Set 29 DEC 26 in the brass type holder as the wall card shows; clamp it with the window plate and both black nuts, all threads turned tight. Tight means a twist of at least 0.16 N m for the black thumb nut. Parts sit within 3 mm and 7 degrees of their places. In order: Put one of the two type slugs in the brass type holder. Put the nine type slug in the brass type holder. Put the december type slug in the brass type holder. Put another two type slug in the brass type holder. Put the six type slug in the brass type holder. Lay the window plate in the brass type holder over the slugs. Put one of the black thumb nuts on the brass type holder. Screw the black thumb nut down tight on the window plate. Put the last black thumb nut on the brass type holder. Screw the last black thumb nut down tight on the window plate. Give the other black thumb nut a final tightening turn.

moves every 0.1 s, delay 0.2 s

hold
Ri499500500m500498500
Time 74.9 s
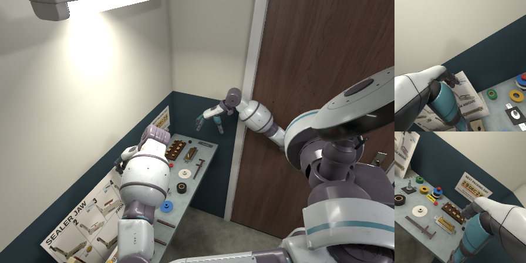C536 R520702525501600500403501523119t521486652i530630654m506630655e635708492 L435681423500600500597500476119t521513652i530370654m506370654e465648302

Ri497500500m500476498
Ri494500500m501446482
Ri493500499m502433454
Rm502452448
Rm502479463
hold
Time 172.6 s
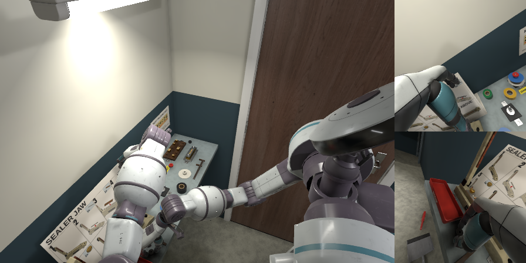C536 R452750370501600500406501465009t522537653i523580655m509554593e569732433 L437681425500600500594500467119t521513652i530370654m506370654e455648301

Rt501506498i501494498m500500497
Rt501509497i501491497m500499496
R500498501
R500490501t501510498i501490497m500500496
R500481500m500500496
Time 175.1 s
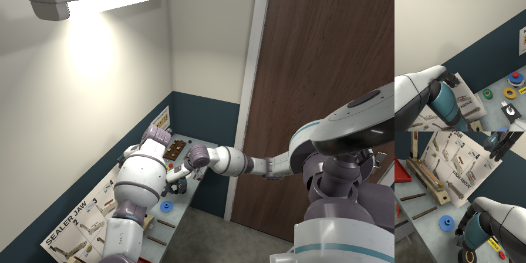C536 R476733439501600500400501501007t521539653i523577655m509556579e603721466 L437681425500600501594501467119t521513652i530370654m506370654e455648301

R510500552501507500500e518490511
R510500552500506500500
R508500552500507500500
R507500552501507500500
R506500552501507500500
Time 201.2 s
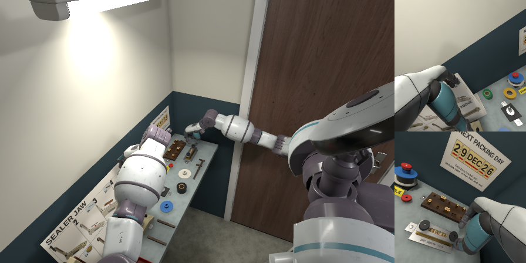C536 R492741539501600500413501550018t515530653i523582655m508554593e620702486 L437682425500600500594500467119t521513652i530370654m506370654e455649302

R522501480t507511499
R526502497t501502500
R520500515t499499500
R516500524t498498500
R514501528
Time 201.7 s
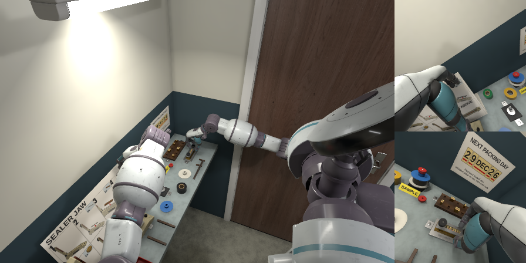C536 R496741529501600501413500550012t524536653i523583655m508554593e627703483 L436682425500600501594500467119t521513652i530370654m506370654e454649301

R497502526t499499500i499489498e487497505
R478500519i500491499
R474499502i500498500
R480500485i500501500
R483500476
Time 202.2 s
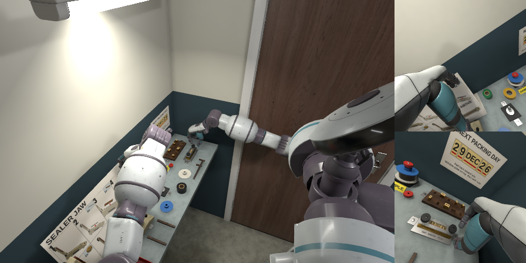C536 R496741541500600500413500550014t522533653i523582654m508554593e623701486 L437681425499600500594501467119t521514652i530370654m506370654e455648301

R486500473t507504500i500501500
R503500474t510511500
R522501481t506510499
R527501498t501502500
R521500515t499499500
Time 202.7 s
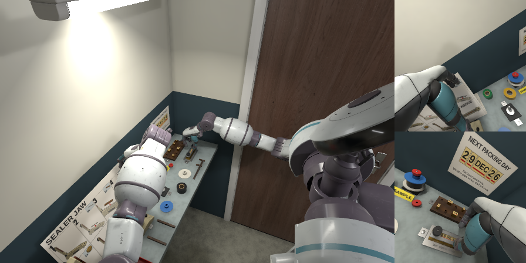C536 R490741531501600501413500549016t522532653i523583654m508554593e620704484 L437681425500600501594501467119t521514652i530370654m506370654e455648301

R516499523t498498500
R513501528
R497502527i499489499
R478500520i500490499
R474499502i500498500
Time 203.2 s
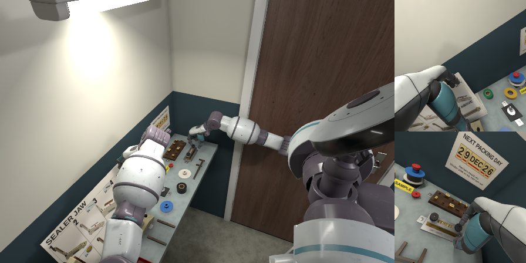C536 R500741537501600501413500549018t522533653i523589655m508554593e629701485 L436682425500600501594500467119t521513652i530370654m506370654e455648301

R481500486i500501500
R490500485
hold
R498501497t510508500
Rt511510500
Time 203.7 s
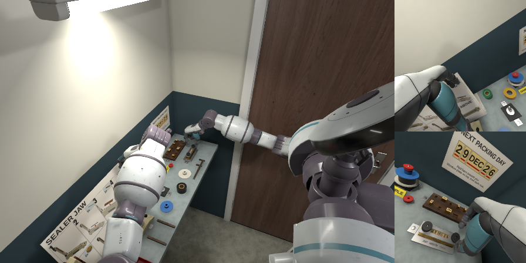C536 R492741539501600500413501550020t514528653i523582655m508554593e620701486 L437682425500600500594500467119t521513652i530370654m506370654e455648302

R497501498t511512499
R492501491t511514499
R487501482t511516498
R497501477t509518497
R518501479t502511498
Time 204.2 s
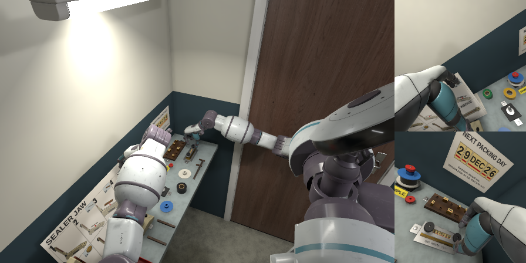C536 R491741537501600500413501549024t519524654i523583655m508554593e620702486 L437681425500600500594501467119t521513652i530370654m506370654e455648301

R528501492t496497500
R523499511t494493501
R517499522t495493501
R516502527t497496501
R503503528i499490498
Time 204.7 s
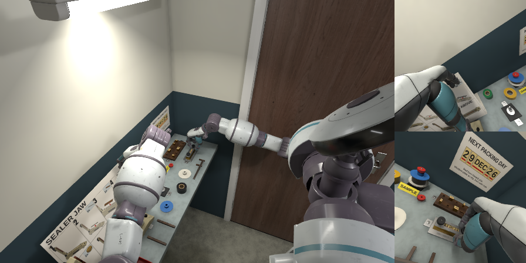C536 R497741530500600501413500549012t524537652i524585655m508554593e627702484 L437681425500600501594501467119t521514652i530370654m506370654e455648301

R482501523i500489498
R473498508i500497500
R478499489i500500501
R484501477
R485500473i500501500
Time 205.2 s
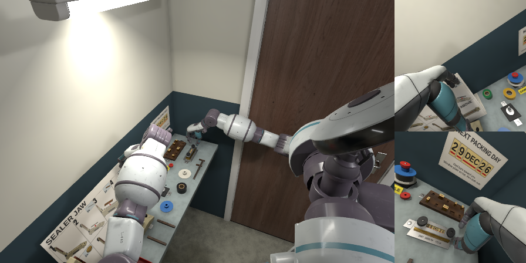C536 R494741542500600500413500550014t521533653i523581654m508554593e621700487 L437681425499600500594501467119t521514652i530370654m506370654e455648301

R497500473t511508500
R517500477t509512499
R527502492t502504499
R523501511t499500500
R517499522
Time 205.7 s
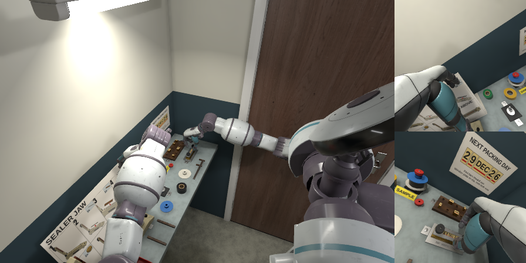C536 R492741529501600501413500550014t523533654i523583655m508554593e623703484 L436682425500600501594500467119t521513652i530370654m506370654e455648301

R516501527
R503502528i499490498
R482501523i500489498
R473498508i500497500
R478499489
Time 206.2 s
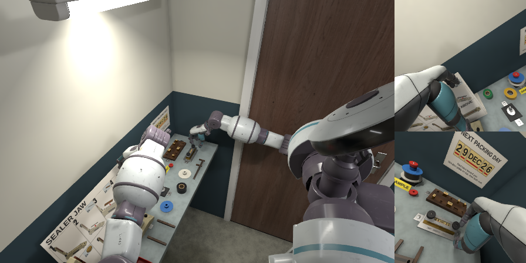C536 R500742539501600500413500549015t522533654i523585655m508554593e629700486 L437682425500600500594500467119t521513652i530370654m506370654e455649301

R483501477i500501500
R484500473
R498500473t511508500i500501500
R518500477t509512498
R527502492t502504499
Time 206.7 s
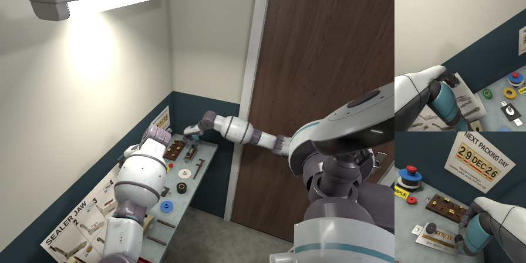C536 R490741535501600500413501550023t516524654i523582655m508554593e619702486 L437681425500600500594501467119t521513652i530370654m506370654e455648302

R522501510t499500500
R517499523
R516501527
R503502528i499491498
R482501523t499500500i500489498
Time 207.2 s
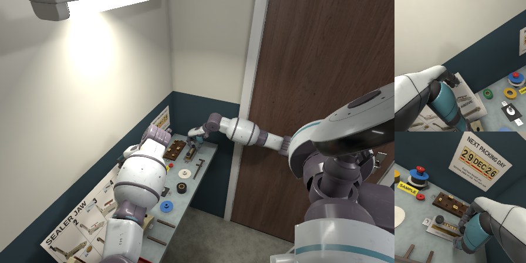C536 R497741531500600500413500549016t523534653i524587656m508554593e629701485 L437681424500600501594501467119t521514652i530370654m506370654e455648301

R473498509i500496499
R478499489i499500500
R483501476i500501501
R485500473t506502500
R498500473t512508500
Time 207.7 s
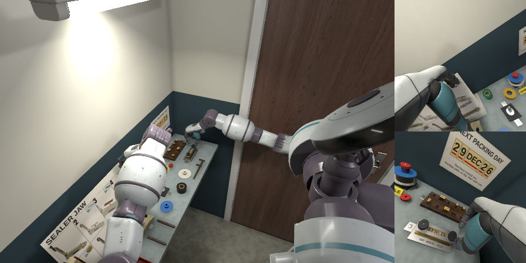C536 R493741540501600500413501550016t516531653i523581654m508554593e621700487 L437682425500600500594500467119t521513652i530370654m506370654e455648302

R517500477t510512499
R526502491t502504499
R522501510t499500500e517496500
R517499523e509494503
R516501527t498499500i499499499
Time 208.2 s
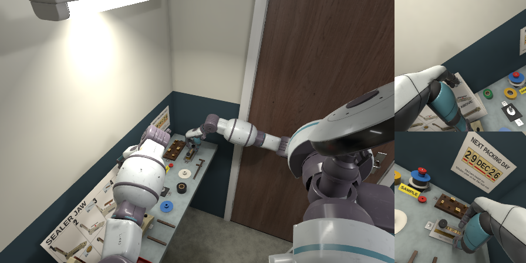C536 R495742529501600501413500550013t524535653i523583655m508554593e627702485 L436682425500600501594500467119t521513652i530370654m506370654e455649301

R506502518i499492498
R487501500i500489498
R481499493
R488499494i500495499
hold
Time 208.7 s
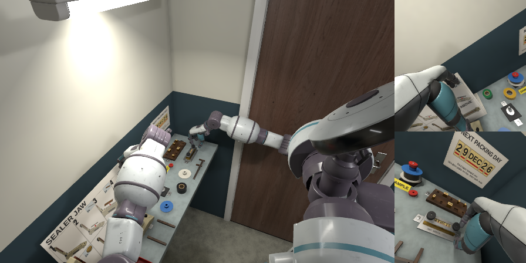C536 R498742537500600500413500550015t521534653i523584655m508554593e627700486 L437681426500600500594501467119t521514652i530370654m506370654e455648302

Ri499500500
Ri500502500
hold
R499500499i500502500
R500500489
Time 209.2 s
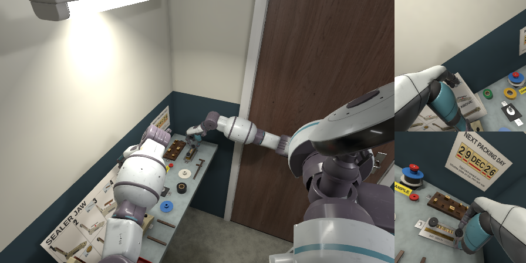C536 R495741535501600500413500550013t521534653i523580654m508554593e625701486 L437681425500600501594500467119t521514652i530370654m506370654e455648301

R502500476
R506501484
R511500506
R514499522
R516501527
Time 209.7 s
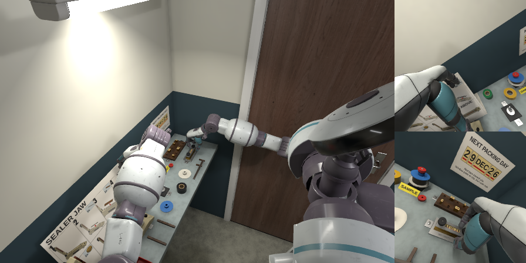C536 R496742529501600501413500550014t521534653i523583654m508554593e627702484 L437682425500600500594500467119t521514652i530370654m506370654e455648301

R506502520i499493499
R489501502i499489499
R482499494i500493499
R488499494i499495499
R495500497
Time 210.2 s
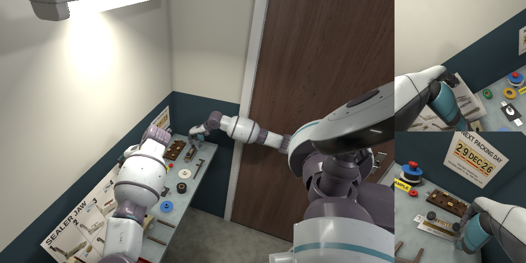C536 R498742537500600500413500550015t521534653i523584655m508554593e627700486 L437681426500600500594500467119t521514652i530370654m506370654e455649302

Ri499501500
hold
Ri500503500
Ri500501500
Rt500503500i500497500
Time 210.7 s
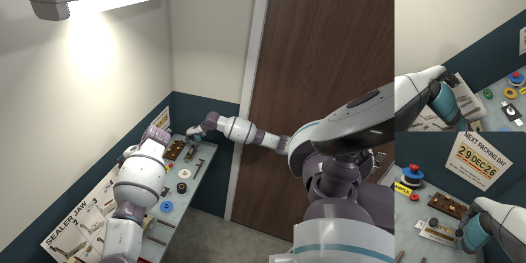C536 R495742535501600500413500550013t521534653i523581654m508554593e624701486 L437681425500600501594500467119t521513652i530370654m506370654e455648301

Rt500504500i500497500
Rt500504500
Rt500504500i500497500
Rt500499500
Rt499500500i500501500
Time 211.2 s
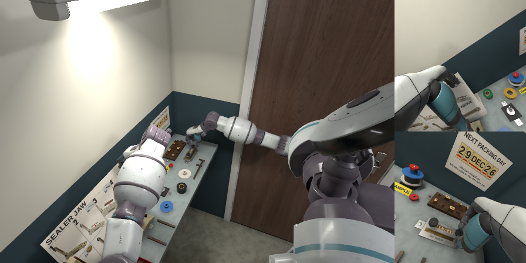C536 R495742535501600500413500550010t521537653i523580654m508554593e625701486 L437681425500600500594500467119t521513652i530370654m506370654e455648301

Rt500507498i501494498m500500498
Rt501515496i502487496m500499496
Rt502519495i503483495
Rm500500496
R500500500500505500500m500500496
R500500501500512500500i502484495m500500496
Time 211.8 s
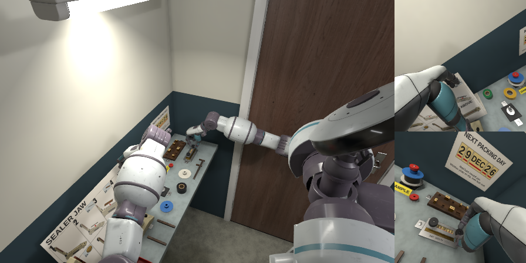C536 R495742535501600500413500550006t522539653i524577654m509553589e625701486 L437681425500600500594500467119t521513652i530370654m506370654e455648301

R500500500500522500500m500500496
R501500500500530500500m500500496
R501500500500534499500
R501500500501535499500t504517495m500500497
R500500499501525499500
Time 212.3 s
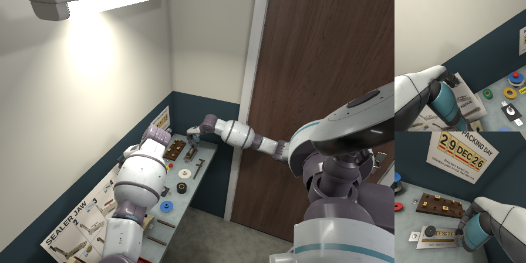C536 R495742535500600499436500577005t520540653i524577654m509554583e621707481 L437681425500600500594500467119t521513652i530370654m506370654e455648301

R500500499501511499500t505517495m500501498
hold
Rm500502498
R501500500i502483495
R501500500500505500500t506519494i503481494
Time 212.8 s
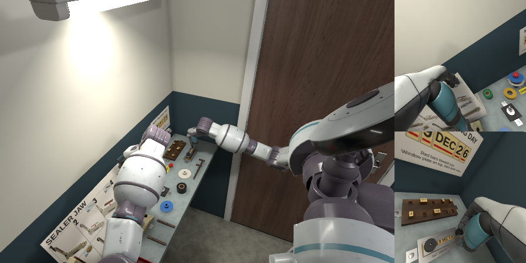C536 R495742535500600500461500592005t520540653i524577654m509555580e612713476 L437681425500600500594500467119t521514652i530370654m506370654e455648301

R501500500500513500500t506520494
R501500499500519499500
R500501499500522499500t505520493
R500501499500524499500
R501500499500524499500
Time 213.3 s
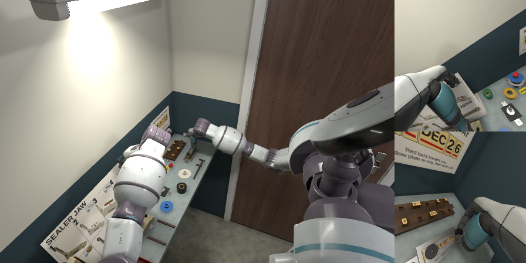C536 R495741535500600500480500598006t520540653i525577654m509556578e608715473 L437681425500600500594500467119t521514652i530370654m506370654e455648301

R501501499500524499500
R500501499500524499500e471502492
R500500499500518499500
hold
Rt507519494
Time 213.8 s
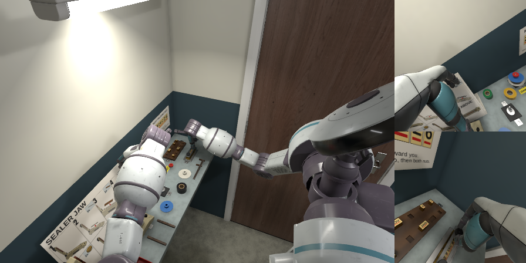C536 R495742535500600500520500598006t520540652i525577654m509556578e593719468 L437682425500600500594500467119t521514652i530370654m506370654e455648301

hold
Rt507520494i502480493
R501501499500505500500t507523492i502477491
R500501499500512500500
R500501499500519500500t506524492
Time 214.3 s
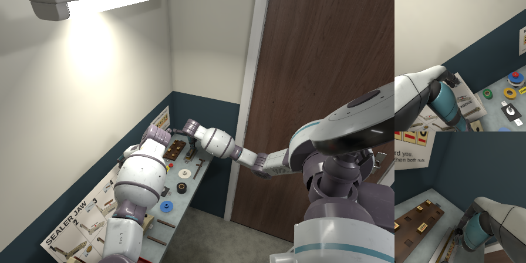C536 R495741535501600500527500596006t521540653i525577654m509556578e590719467 L437681425500600500594500467119t521514652i530370654m506370654e455648301

R500501499500522499500
R500500499500522499500
R500500499500519500500e464504478
R500500499500518500500e454509462
R501501499500520499500e444506454
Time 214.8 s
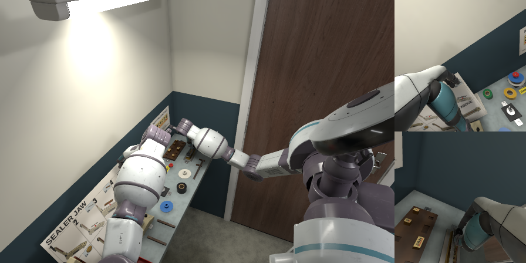C536 R495741535500600501556499583006t521540653i524577654m509556578e579719463 L437682425500600500594500467119t521513652i530370654m506370654e455648301

R501501498500522498500e442498457
R500501498500516498500e460495472
hold
hold
hold
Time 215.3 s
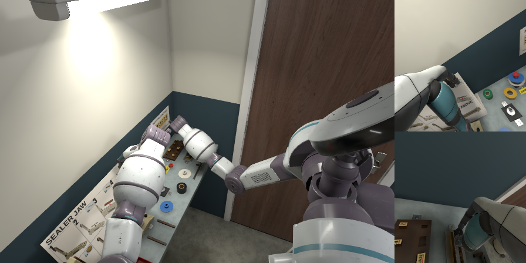C536 R495741535500600500580500560006t521540653i524577654m509556578e554720444 L436682425500600500594500467119t521513652i530370654m506370654e455648301

R500500500500500500500
hold
hold
Rt508524491i504478492
hold
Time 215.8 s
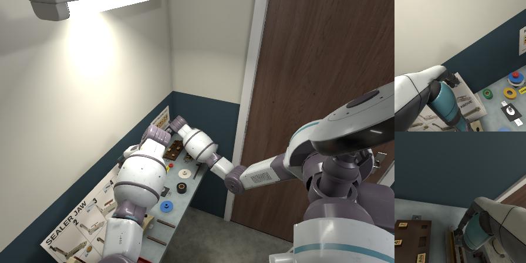C536 R495741535500600500580500560006t520540653i524577654m509556578e553720444 L437681425500600500594500467119t521514652i530370654m506370654e455649301

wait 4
Rt504514496i501487496
Rt500501500i500499500
Rt500499500i500501500
R500500500
Rt501500500i500501500
Rt501500500
Rt501497500i500503500
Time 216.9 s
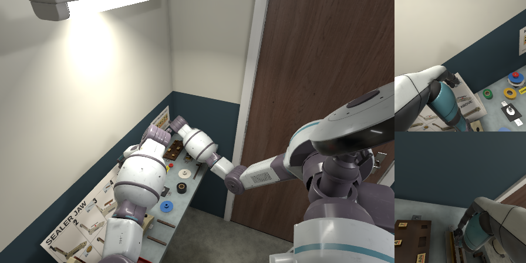C536 R495741535501600500580500560010t520537653i524580654m509556578e553720444 L437681425500600500594500467119t521514652i530370654m506370654e455648301

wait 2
Rt500497500i499501500m500499506
R500500500500497500500m500498509
R501501499500490499500i499501500m500499510
R501502499500480500500m500500507
R501501499500467500500m500500505e527520488
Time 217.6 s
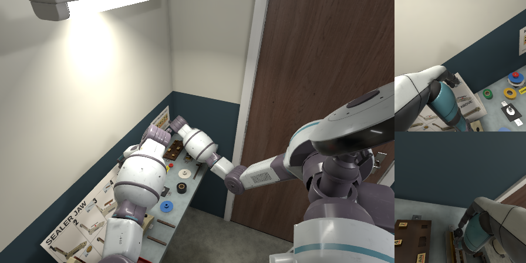C536 R495741535501600500579500561014t521534653i524582654m509554584e554720444 L437681425500600500594501467119t521513652i530370654m506370654e455648301

R502500500500459500500t500499501m500500503
R502500500500456501500
R501500501500455501500
R501500502500455501500
R501500502500462501500m500500501
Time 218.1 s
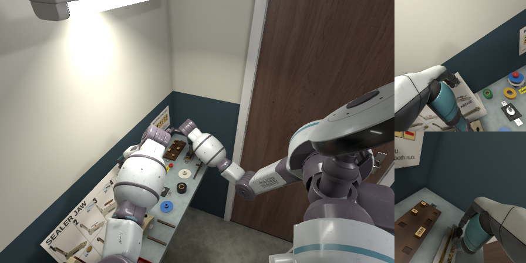C536 R495742535502600500539500592016t521533653i523583654m509554592e570729442 L437682425500600501594500467119t521513652i530370654m506370654e455649301

R500500501500477502500
R499500500500491502500
Ri499501501
hold
hold
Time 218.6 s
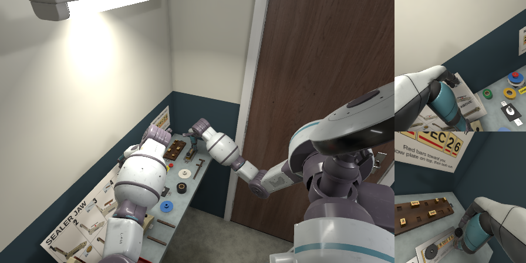C536 R495742535501600501478500598016t521532654i523583654m509554593e586731447 L437681425500600500594501467119t521514652i530370654m506370654e455649301

hold
hold
Rt500503500i500496500
Rt500507500i501493500
Ri501493500
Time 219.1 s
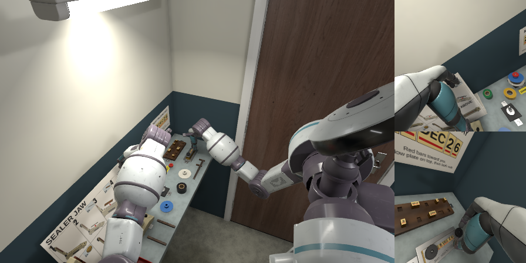C536 R495741535501600500478500598017t521532654i523584655m509554593e586731447 L437681425500600500594501467119t521513652i530370654m506370654e455649301

Rt500506500i501493500
Rt500507499i500498499
Rt501502499i501495499
Rt501510497i502487496m500500499
Rt502518494i503478493m500500496
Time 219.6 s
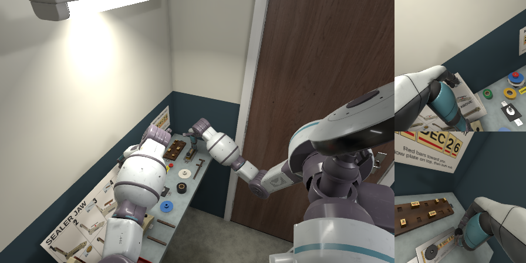C536 R495741535501600500478500598007t521539654i523579656m509554593e586731447 L437681425500600500594501467119t521514652i530370654m506370654e455649301

Rt503525491i505472490
R500500499500506500500m500500496
R501500499500514500500m500500496
R500500499500523500500m500500496e477498492
R499501499500530500500m500500496
R500501499500534499500
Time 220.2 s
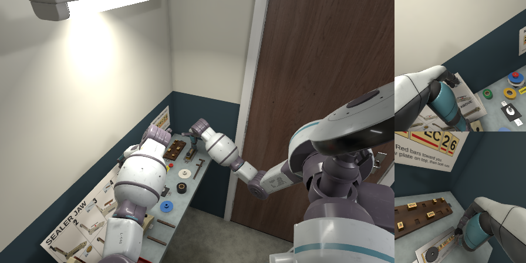C536 R495742535500600500487500599005t521541653i526577656m509554587e584731445 L437681425500600500594501467119t521514652i530370654m506370654e455649301

R500500498500533499500t508524492m500500496
R500500498500522499500
R499500499500509499500t511523492m500500497
Rt513523492m500501498
hold
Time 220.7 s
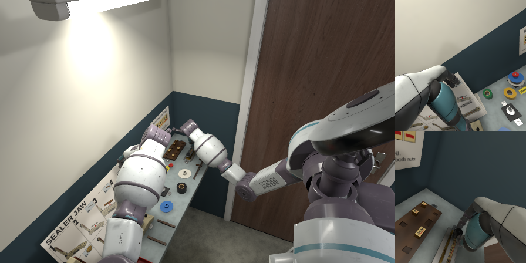C536 R495742535500600500538500592003t515542652i527576655m509554581e567728440 L437682425500600500594500467119t521514652i530370654m506370654e455648301

R499500499500501499500t514524492i501474490m500501498
R499500499500507499500t514525491i501473489m500501499
R499500499500514500500
R499500499500515500500
R498500499500512500500t514526491i505474490
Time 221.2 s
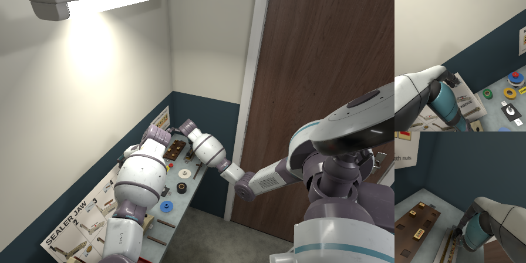C536 R495742535501600501543499590004t516541652i523576655m509556579e566728440 L437681425500600500594501467119t521514652i530370654m506370654e455648301

R496500501500507500500
hold
R499501501500500500500 L499501501
hold
hold
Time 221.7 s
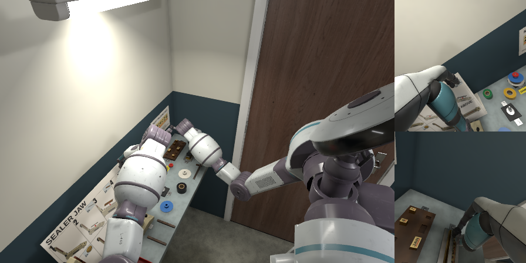C536 R496742534501600500558499581003t519542652i525576655m509556579e560726439 L437681425499600501594501467119t521514652i530370654m506370654e455648301

hold
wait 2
R499501501
hold
Rt512525491
R498501501
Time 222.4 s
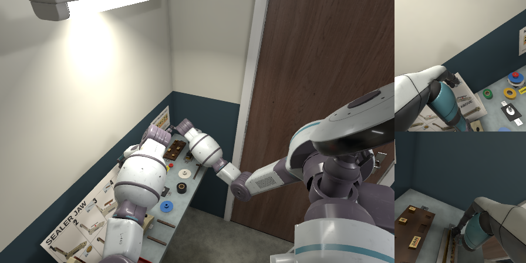C536 R497742534501600500558499582003t520542652i526575655m509556579e561726439 L437681425500600501594501467119t521514652i530370654m506370654e455648301

Rt511524491
Rt505512497i500488496
Rt499500500i500501500
Rt499499500
hold
Rt501500500i500500499
Rt501499500
